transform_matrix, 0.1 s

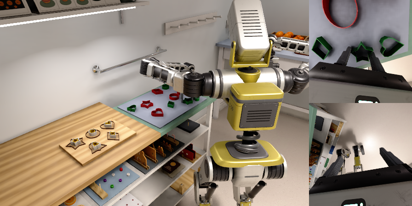R 336 -224 201, 0 0 -100, 0 -100 0, 110. L 439 181 29, 0 0 -100, 17 -99 0, 55. Base. Camera -902 410 722, 88 -2 -47, -3 -100 -3
right matrix: 1.000 -0.001 -0.001 0.336 -0.001 -1.000 0.000 -0.224 -0.001 0.000 -1.000 0.201; gripper: 0.110
left matrix: 0.986 0.165 0.004 0.439 0.166 -0.986 -0.003 0.181 0.004 0.003 -1.000 0.029; gripper: 0.055
base: 0.000 0.000 0.000

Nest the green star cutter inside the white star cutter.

right matrix: 1.000 -0.001 -0.001 0.336 -0.001 -1.000 0.001 -0.224 -0.001 -0.001 -1.000 0.201
left matrix: 0.986 0.165 0.005 0.439 0.165 -0.986 -0.003 0.181 0.004 0.004 -1.000 0.046; gripper: 0.049
